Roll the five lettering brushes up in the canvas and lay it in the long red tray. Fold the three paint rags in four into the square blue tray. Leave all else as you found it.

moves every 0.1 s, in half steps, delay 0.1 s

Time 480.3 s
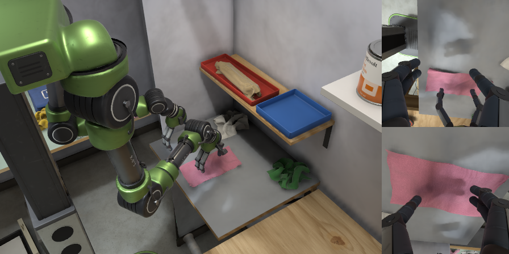C539 R500759513494599508428502431084t500449646i512550647m488550647e447699421 L472748532506599492581500558084t500551645i512449647m488450647e370698504

R507496483503512503500t500511500i500488500m500488500 L541518490495504498500t500488500i500511500m500512500
R507494483503512503500t500511500i500488500m500488500 L542518492497504497500t500488500i500512500m500512500
R507494483504512505500t500503500i500499500m500499500 L542518492497504497500t500495500i500511500m500505500
R507496483504512505500t500507499i500495499m500495499 L542518492496504495500t500495500i500505500m500505500
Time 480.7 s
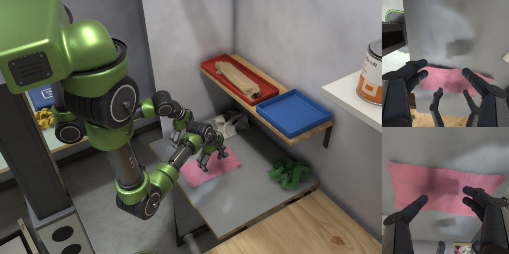C539 R501759511493599510424502435061t500460646i512538647m488538647e446699420 L478751531507599489582500557059t500538645i512461647m488462647e376699506

R507496483504512505500t500505500i500495500m500495500 L541518490494504496500t500499500i500501500m500501500
R507496483505512502500t500505500i500495500m500495500 L541518490494504496500t500492499i500504499m500506499
R507496483505512502500t500506500i500496500m500496500 L541516490495504498500t500499500i500501500m500501500
R507496485505510502500t500501500i500499500m500499500 L539516491495504498500t500492498i500507499m500507499
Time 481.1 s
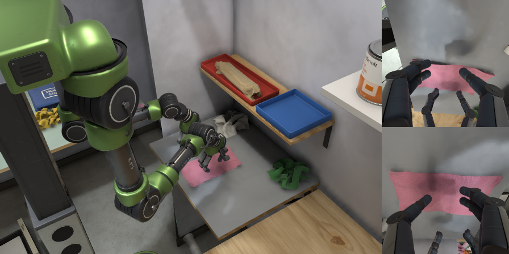C539 R502758508492599514419501441051t500466646i512534647m488534647e446699418 L486754529509599486584500555049t500532645i512467646m488467646e382699507

R506496487503510503500 L535516492t500502500i500500501m500500501
R504496488503508503500 L530512494497502497500i500499500
R503498490 L521508495t500504501i500498500
L511504496499502498500
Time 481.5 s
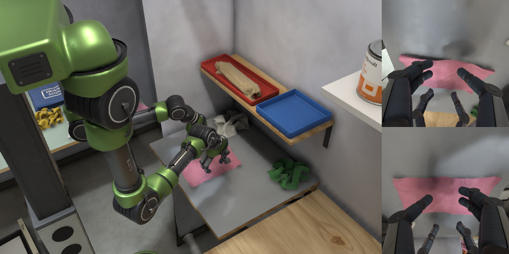C539 R503758507491598516417501445050t500466645i512533647m488533647e445699417 L490756528509598484585501553049t500533645i512467647m488467647e386700508

R499498496500502500500
hold
hold
hold
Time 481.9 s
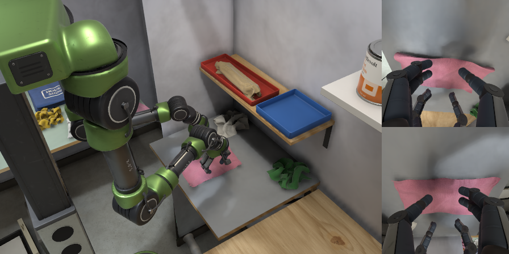C539 R503758506490598516416501446050t500466645i512533647m488533647e445699416 L492757528510598484585500553050t500534645i512467646m488467647e387700508

R498500501497500499500 L500502500496500499500
R499502503495500498500 L500502500491500499500
R497502503490500495500 L502504499486502496500
R496504506487500492500 L502506499482502496500
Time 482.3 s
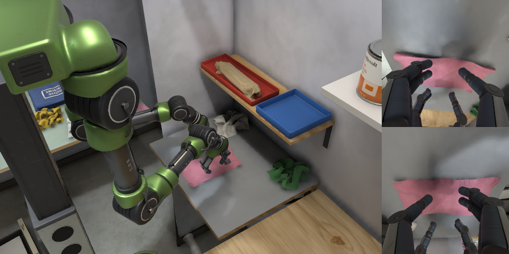C539 R503758507492599513416500446050t500466645i512533647m488533647e445699417 L492757528510597479585502552050t500534645i512467646m488467647e387700509

R496504506486500490500 L503508501479502495500
R496506506484500491500 L503508501477502495500
R495506504484500491500 L503508501477502495500
R496506506487500492500 L504506499479502495500
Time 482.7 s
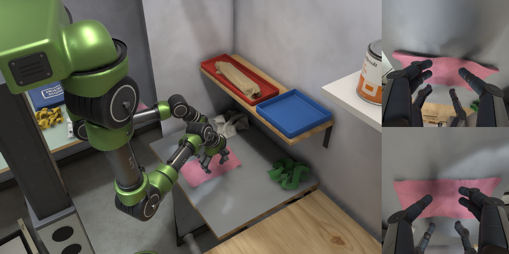C539 R503759507497600505416500446050t500466645i512533647m488533647e447699420 L493759528512594468586506551050t500534645i512467646m488467647e389700509

R495510504489500493500 L504510499482502496500
R497514503 L505512496486502496500
R496516501 L504516494
R497518499497500499500 L504518492496500499500
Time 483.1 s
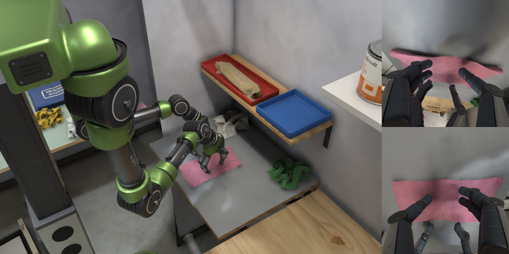C539 R503761508499600501416500446050t500466645i512533647m488533647e447699422 L494761528514591460587509549050t500534645i512467646m488467647e390699510

R498516501 L501518491
R497514499 L501518491
R498512501 L502514493
R498508501 L502512495
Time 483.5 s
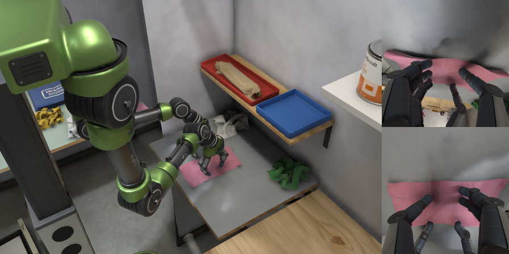C539 R503764508500600500416500446050t500466645i512533647m488533647e448699423 L494764526514590459586509549050t500534645i512467646m488467647e391699510

hold
R497502499
hold
hold
hold
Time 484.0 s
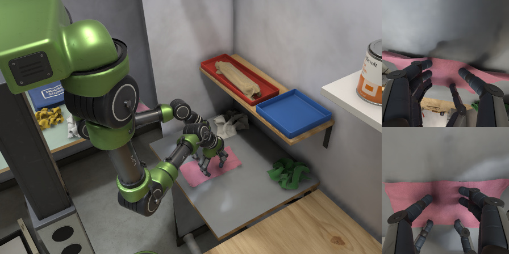C539 R502765508500600500416500446050t500466645i512533647m488533647e448699423 L494765526514590459586509549050t500534645i512467646m488467647e391699510

hold
R499500498 L499500496
R499502498 L499502496
R499504498 L499504496
R499506498 L499506496
hold
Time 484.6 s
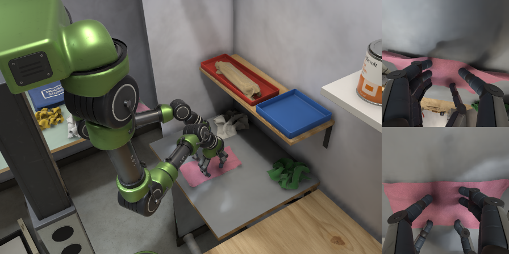C539 R502765508500600500416500446050t500466645i512533647m488533647e448699423 L495765526514590459586509550050t500534645i512467646m488467647e391699510

R500504500
R500504500
hold
R497504499
Rt500499500i500499500
Lt500501501
Rm500499500
R499504498
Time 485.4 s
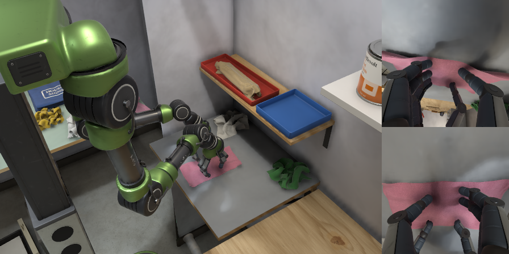C539 R502766508500600500416500446050t500466645i512533646m488533646e448699423 L495765526515590460586508550050t500534645i512467646m488467647e391699510

Ri500499501
Rt500505500i500495500m500495500 Lt500495500i500505500m500506499
L497504497
R499502498t500505500m500495500 Li500505500m500506500
Rt500505500i500496500m500495500 Lt500495500i500505500m500505500
Rt500505500i500496500m500495500 Lt500495500i500505500m500505500
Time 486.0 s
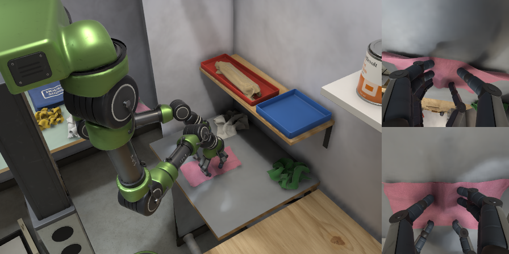C539 R503766508500600500416500446042t500470645i512529646m488529647e448699423 L495765526515590460586508550041t500531645i512472646m488473647e391699510

R497504497t500505500i500496500m500495500 Lt500495500i500505500m500505500
Rt500505500i500496500m500495500 L497504497t500495500i500505500m500505500
Rt500505500i500496500m500495500 Lt500495500i500505500m500505500
Rt500504500i500496500m500495500 Lt500495500i500505500m500505500
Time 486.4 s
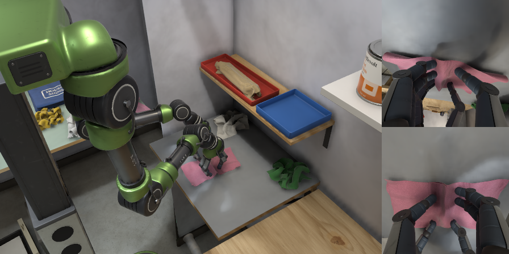C539 R502766508500600500416500446030t500477645i512525646m488523646e448699423 L494765526514590459586509550030t500525645i512476647m488479647e391699510

Rt500504500i500496500m500495500 L499504498t500495500m500505500
R499502498t500504500m500495500 Lt500495500i500505500m500505500
Rt500504500i500497500m500495500 Lt500495500m500505500
R499504498t500504500i500497501m500495500 Lt500495500m500505500
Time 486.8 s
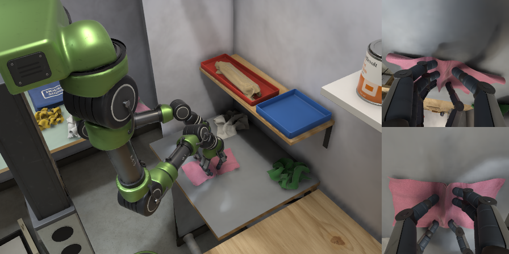C539 R502766508500600500416500446022t500481645i512521646m488519646e448699423 L494765526514590459586509550022t500519645i512477647m488484647e392699510

Rt500504500i500497501m500495500 Lt500495500i500506500m500505500
Rt500504500i500496500m500495500 Lt500495500i500501500m500505500
Rt500504500i500496500m500495500 Lt500495500m500505500
Rt500504500i500496500m500495500 Lt500495500m500505500
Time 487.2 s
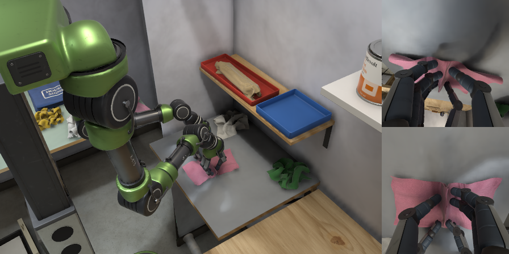C539 R502766508500600500416500446013t500485645i512517646m488514647e448699423 L494765526513590459586509550012t500513645i512477647m488491647e392699510

Rt500504500i500496500m500495500 Lt500495500m500505500
R497504497t500505500i500496500m500494500 Lt500495500m500506500
R497504497t500501500i500496501m500499500 Lt500495500i500501500m500506500
R497504497t500500499i500495500m500499499 Lt500494500m500506499
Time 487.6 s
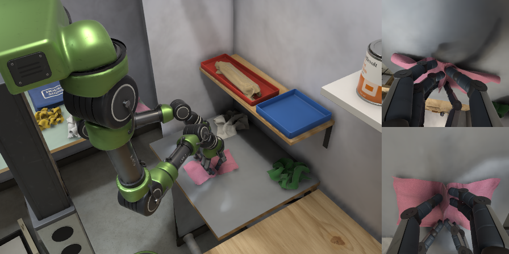C539 R503765509500600500416500446010t500486646i512513647m488512648e448699423 L494765526513590459586509549006t500509646i512477647m488494648e392699510

Rt500500499i500495500 Lt500493499
Ri500494499 Lt500495497i500503499m500507497
R499502498i500495500 Lt500489494i500509498m500513494
Ri500495500 Lt500483491i500514496m500517492
